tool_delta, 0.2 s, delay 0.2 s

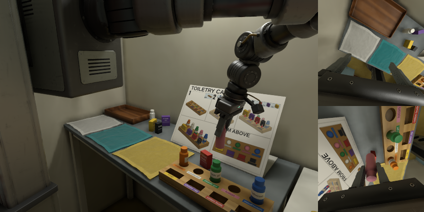R 214 261 613, -19 97 18, -70 0 -71, 31. L -309 106 1092, 0 100 0, 87 0 -49, 110. Camera 1219, 0 27 96, 100 1 0

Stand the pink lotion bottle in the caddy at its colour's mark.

R583514479500500500498 L500500500
